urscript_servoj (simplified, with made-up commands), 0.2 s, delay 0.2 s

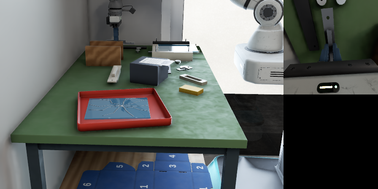R joints 18 59 56 0 65 -21, 739 -215 59, 0 0 -100, -5 100 0, 10. Torso joints 484. Base. Camera 435 1506 402, 9 -93 -34, -99 -10 0
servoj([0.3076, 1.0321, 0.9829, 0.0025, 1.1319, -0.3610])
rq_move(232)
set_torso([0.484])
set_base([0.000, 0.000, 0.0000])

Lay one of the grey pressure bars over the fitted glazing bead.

servoj([0.3719, 0.7258, 1.4538, -0.0031, 0.9672, -0.4221])
rq_move(238)
set_base([0.000, 0.000, 0.0001])
